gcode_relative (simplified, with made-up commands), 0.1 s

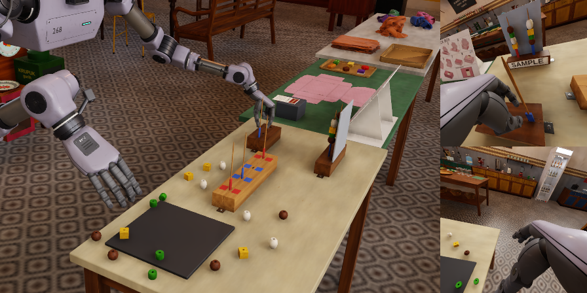R 549 -401 333, 4 37 -93, 97 -23 -6, 96, tips 15 -12 123, 26 105 124, 5 106 125, -16 106 122, -40 102 103. L 477 607 94, 7 -25 -96, -87 -49 6, 8, tips 15 -30 124, 22 -63 126, 5 -43 74, -11 -40 66, -27 -38 59. Base. Camera 1137 -1116 857, -40 81 -43, 88 46 6

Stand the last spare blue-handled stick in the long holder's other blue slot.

T2 G91 G1 X0.1 Y-3.8 Z-2.0 A0.0 B0.0 C0.0 S8.4
